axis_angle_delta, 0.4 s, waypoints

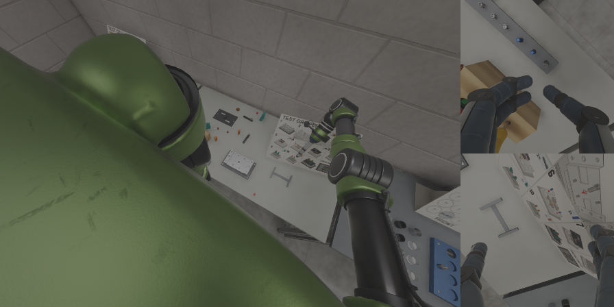R 628 67 223, 0 0 -100, 100 0 0, 126, tips 0 -75 146, 12 74 147, -12 74 147. L 163 635 119, 12 -13 -99, -80 58 -17, 13, tips 0 16 146, 12 -14 147, -12 -14 147. Base. Camera 75 49 931, 28 32 -90, 75 -66 0

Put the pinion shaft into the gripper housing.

right position: 0.0 0.0 0.0
left position: -0.4 -0.5 -4.8; rotation: 0.51 0.66 -0.55 7.7; gripper: 1.4; thumb: 0.0 0.0 0.0; index: 0.0 0.0 0.0; middle: 0.0 0.0 0.0
